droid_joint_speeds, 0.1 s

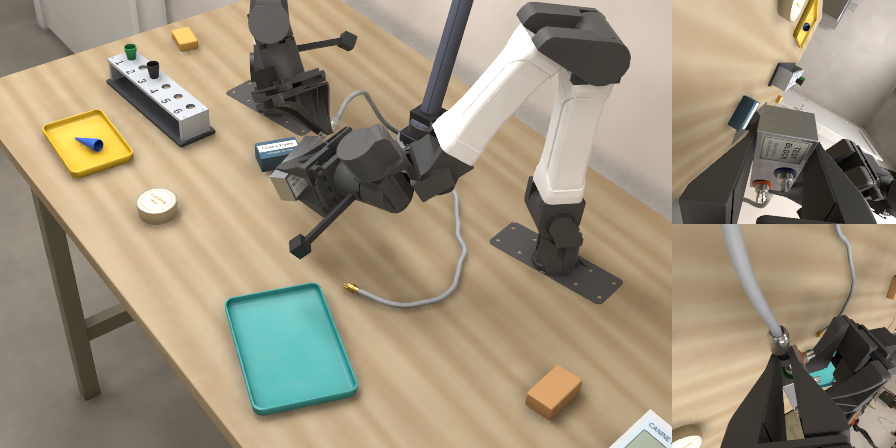R joints 46 -21 125 46 74 46, 190 -54 137, 14 54 -83, -11 84 53, 11. L joints 38 -3 147 -25 36 -101, 294 -25 110, -10 -95 -29, 21 -30 93, 45. Camera 1099 814 1013, -56 -52 -65, -68 73 1

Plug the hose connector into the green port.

[-0.01, 0.04, -0.03, 0.01, -0.04, -0.02, 0.98, 0.00, 0.00, 0.00, 0.00, 0.00, 0.00, 0.54]
